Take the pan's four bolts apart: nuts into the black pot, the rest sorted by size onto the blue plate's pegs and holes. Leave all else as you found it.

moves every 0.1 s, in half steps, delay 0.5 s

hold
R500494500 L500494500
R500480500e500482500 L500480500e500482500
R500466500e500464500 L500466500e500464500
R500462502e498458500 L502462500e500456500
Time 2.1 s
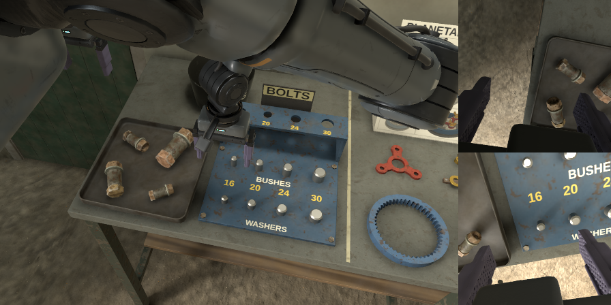C551 R500666379500600500597500478094e554573335 L419648432500600500597500478094e375609354

R500470500e498468500 L500472500e500466500
R500484498e500482500 L500484500e500482500
hold
R500500500
hold
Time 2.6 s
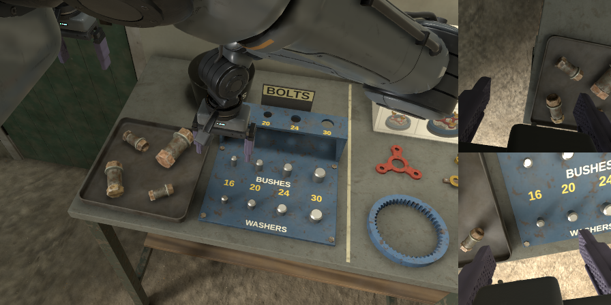C551 R500661379500600500597500478094e554569335 L419642432500600500598500478094e375606354

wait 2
R493498503500498500500
R476498508499494504500
R452494519501486508500e485504532
R427488529502476510500e476502553
R405482538502466512500e465502571
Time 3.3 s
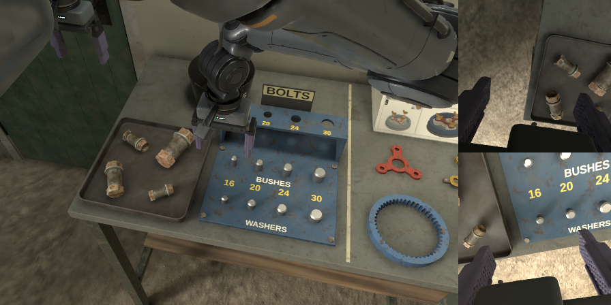C551 R500658379500600500597500478094e554565335 L419639432500600500597500478094e375601354

R391478539502458512500e454496586 L498500500
R385470537502452510500e444486597
R386464533505446509500e436474601
R394464528505442505500e432464601
R409466522504442499500e426454598
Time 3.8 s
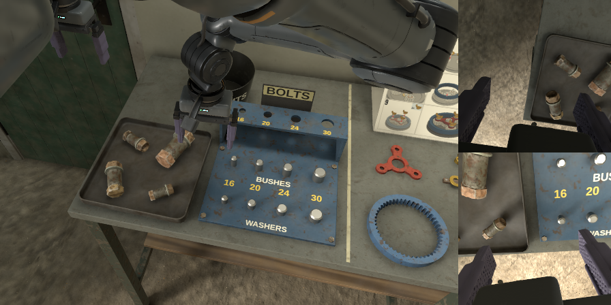C551 R487656384494600500599506492094e551566342 L419639432500600500597500478094e375601354

R426466519505446495500e423444589
R445470516506450491500e427440576
R464476513504454488500e434442562
R478482513504462488500e442448548
R488486512504472488500e454460533
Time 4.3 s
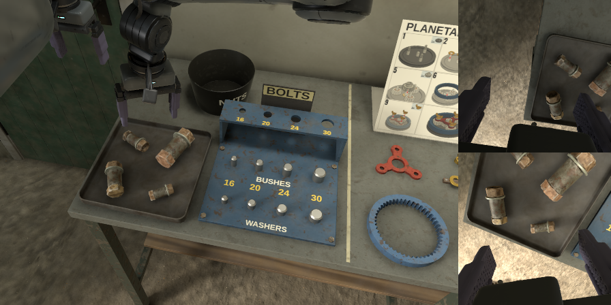C551 R457648393487599499591513540094e535561368 L419639432500600500597500478094e375601354

R493490507503482492500e468470521
R498494502501490496500
hold
R500500500
hold
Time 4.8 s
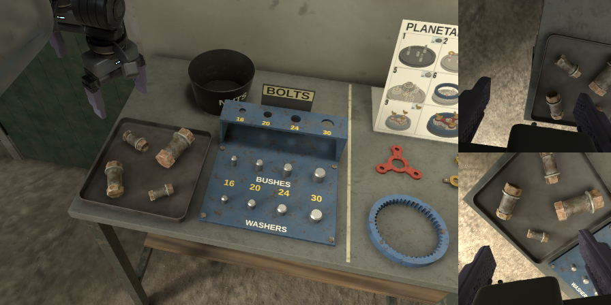C551 R446641397497600499566502575094e516545387 L419639432500600500597500478094e375601354

hold
B501500498
B507498489
B517496475
B527494461
B535491449
B541489439
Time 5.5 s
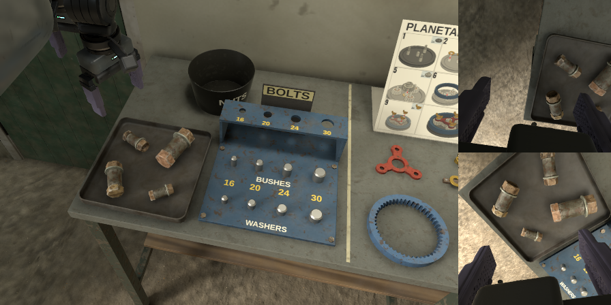C551 R445640398500600500561500579094e512541390 L419639432500600500597500478094e375601354

B545488432
B547487428
B548487429
B546488432
B541489438
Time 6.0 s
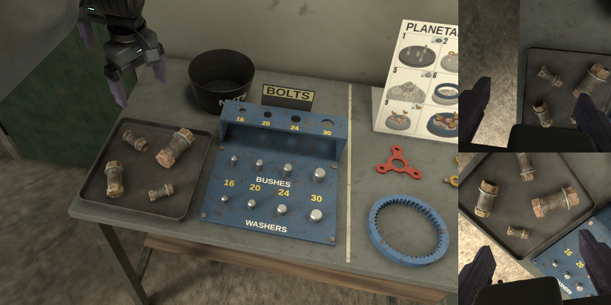C551 R459640405500600500570500572094e525541390 L436639442500600500594500467094e385601369

B535490447
B527493459
B518496472
B509498486
hold
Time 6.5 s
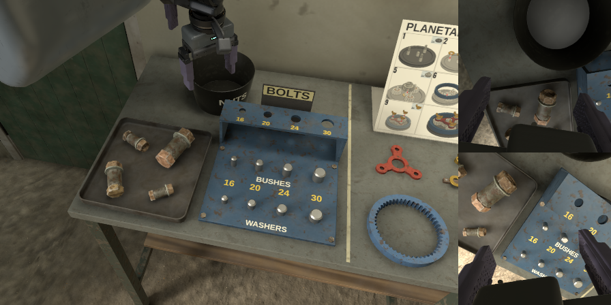C551 R496640415500600500586500551094e554541383 L483639457500600500582500443094e414601400

hold
hold
hold
L481516477500500500477
L458534452
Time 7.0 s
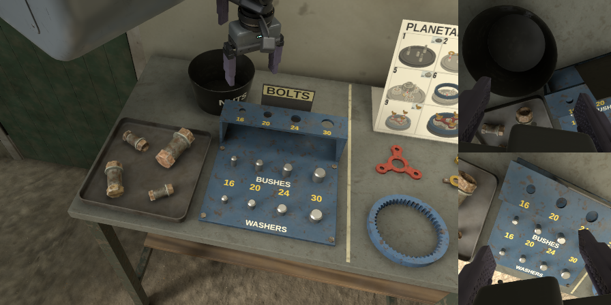C551 R515640416500600500592500538094e569541376 L509639459500600500574500432094e433601413

L440550431
L438552425500504500500
L442548430500520500500
L450542440500540500500
L459534453500562500500
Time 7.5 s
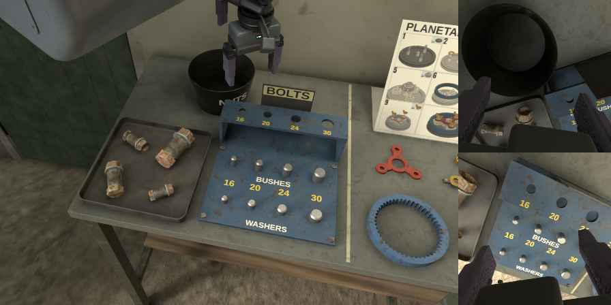C551 R515640416500600500592500539094e569541377 L507640457500600500574500433094e430601411

L469528463502580499500
L473524469502586499500
L476520471500586500500
L477520474500588500500
L478520476503588501500
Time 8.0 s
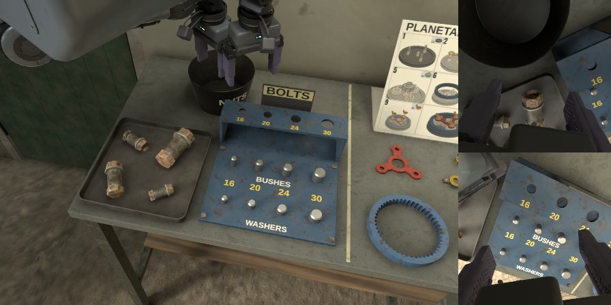C551 R515640416500600500592500539094e569541377 L492653439500600500563500422071e410602400

L478520476503586501500
L481520477503586501500
L481520477503588501500
L481520479503588501500
L483520477501586502500
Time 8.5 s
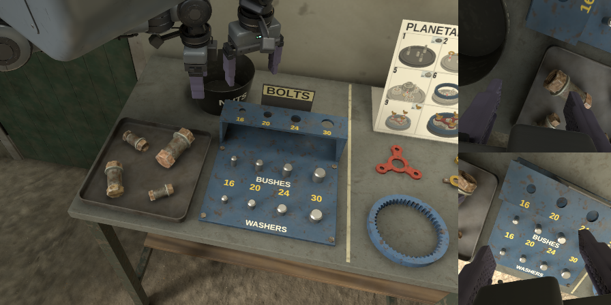C551 R515640416500600500592500539094e569541377 L484660430501600501487501401071e401600395

L481522477501586502500
L480526475503586501500
L480528475503586501500
L480534475503588503500
L480540475503584503500
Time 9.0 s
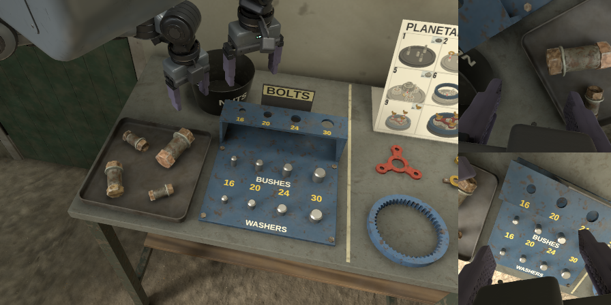C551 R515640416500600500592500539094e569541377 L479666423502600503417503444071e394599401

L482548481501562502500
L489552487501538502500
L495534493500518500500
hold
hold
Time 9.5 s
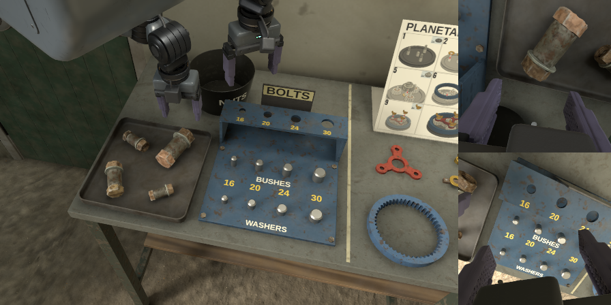C551 R515640416500600500592500539094e569541377 L473673416503600504403502524071e390595423

hold
L494516489500498500500
L488536479
L486548480500498500500
L491554486
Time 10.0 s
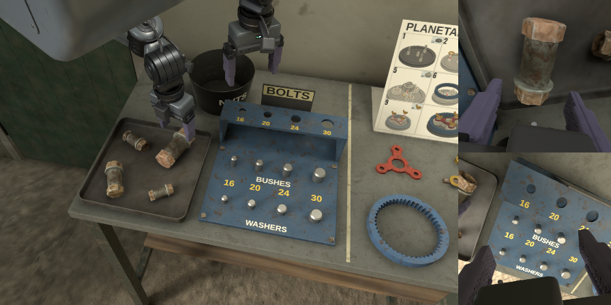C551 R515640416500600500592500539094e569541377 L470683414503600505417500555071e394592437

L496550495
L501542497
L500524500
hold
hold
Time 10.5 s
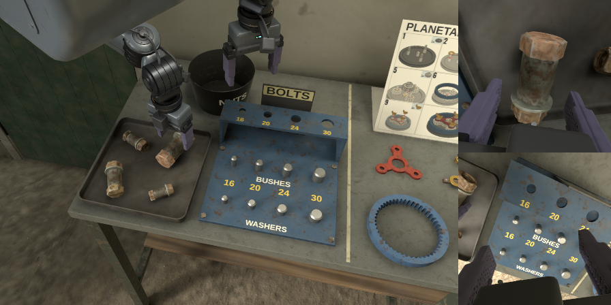C551 R515640416500600500592500539094e569541377 L468689410503600504416500554071e395592438

L502500499500500500460
L502500499500500500460
L500500500500500500460
hold
hold
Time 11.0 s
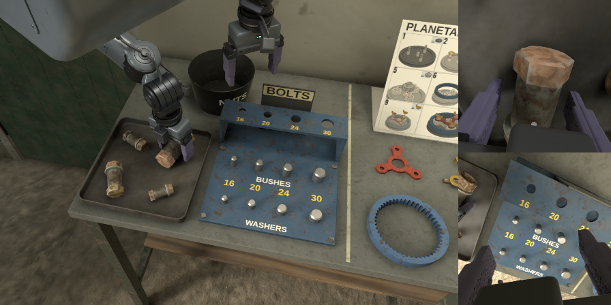C551 R515640416500600500592500539094e569541377 L468698410503600504416500554071e399593438

L500500500500500500460
L500498500500500500460
L500498500500500500490
L500498500500500500490
L500498500500500500490
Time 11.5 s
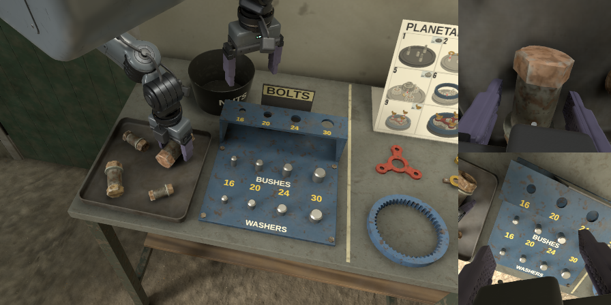C551 R515640416500600500592500539094e569541377 L468698410503600504416500554063e399593438

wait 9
R500500500500500500470 L500470500
L502440499e469494497
L502416499
L504400499497496497500
L509412501489480483500
L511438502479462467500
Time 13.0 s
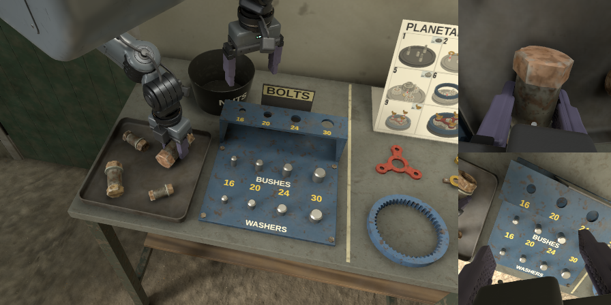C551 R515640416500600500592500539094e569541377 L468698410503600505416500554043e399593438

L514456503470452460500
L518460502463448458500
L520462501457448461500
L520464503452450463500
L521466505446454465500
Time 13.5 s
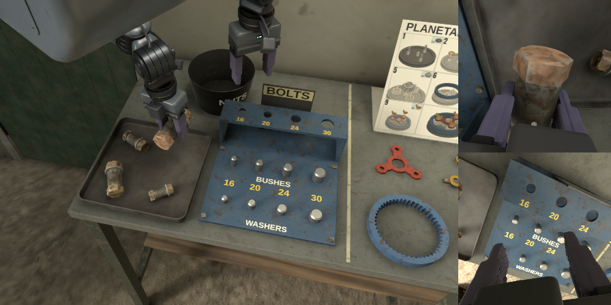C551 R515640416500600500592500539064e569541377 L469677409511599499411511545043e388590436

L520466507444456465500
L520466507441460469500
L521466509436464471500
L524468512432468472500
R494500502 L522470513431474475500
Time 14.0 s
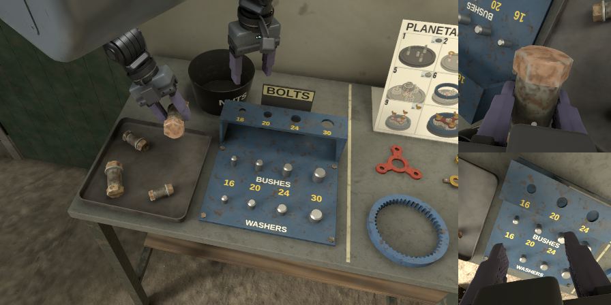C551 R515640416500600500592500539064e569541377 L474668410551583478414549488043e371579438

R461496504500494500500 L522470513429480476500
R422490508500488500500e450486553 L523470517429484477500
R393486511500482500500e426480571 L524472523430490479500
R384486510500480500500e416492566 L526474522433496480500
R398488508500484500500 L519480516458498486500
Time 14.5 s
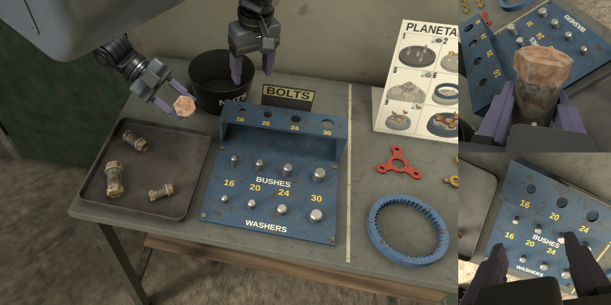C551 R515640416500600500592500539064e569541377 L479661412580546461441544432043e367577435

R421490506500488500500
R455494504 L500494500497500499500
hold
hold
hold
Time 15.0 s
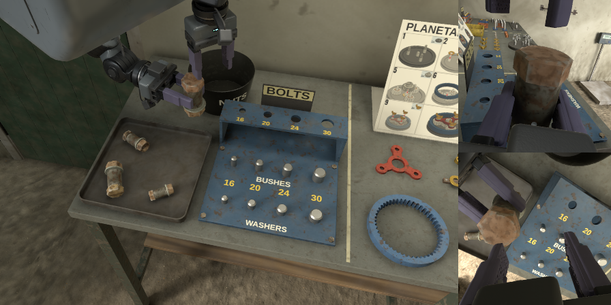C551 R490637418500600500586500551064e554540390 L485655417589502454454502411043e378587433

hold
R500500500 L500496500
R500504500
R502522499
R502540499
